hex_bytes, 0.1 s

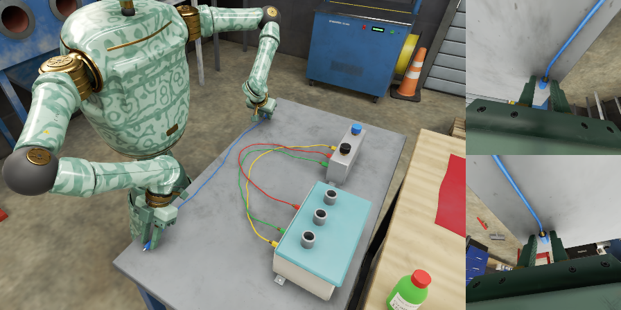R -243 731 468, -26 87 -43, 85 -1 -53, 25. L 123 731 1068, 26 86 43, -86 0 51, 27. Base. Camera 747, -1 67 75, 100 2 0

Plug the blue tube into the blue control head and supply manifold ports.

8008008008047F8807F3F800800800800800800F37800800800
